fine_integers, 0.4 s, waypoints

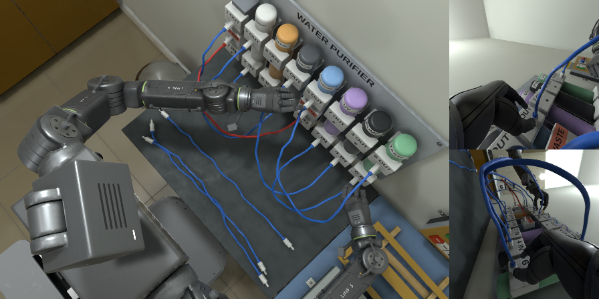R 566 -280 164, 70 37 -61, 4 84 54, 11, tips 13 22 105, 13 56 105, 5 36 62, -8 34 55, -18 33 49. L 565 -24 320, 76 -52 -40, -5 56 -83, 12, tips 13 -22 104, 13 -56 106, 5 -37 61, -8 -34 55, -18 -33 50. Base. Camera 183 -177 1286, 17 19 -97, 74 -67 0
56567,-27988,16403,3198,22945,6604,1112,1256,2242,10460,1281,5620,10538,519,3608,6175,-804,3398,5510,-1833,3347,4925,56491,-2430,31962,-5552,20838,-10775,1168,1333,-2223,10407,1301,-5627,10558,526,-3675,6129,-832,-3351,5526,-1836,-3324,4952,0,0,0

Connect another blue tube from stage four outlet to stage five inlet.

55896,-28730,15603,3181,22850,6641,300,1256,2742,10460,1281,5120,10538,513,3620,6199,-806,3413,5514,-1732,3250,4987,55630,-2190,32362,-5446,20779,-10817,414,1233,-2623,10507,1299,-4933,10567,533,-3682,6202,-838,-3338,5450,-1821,-3324,4956,-39,50,3
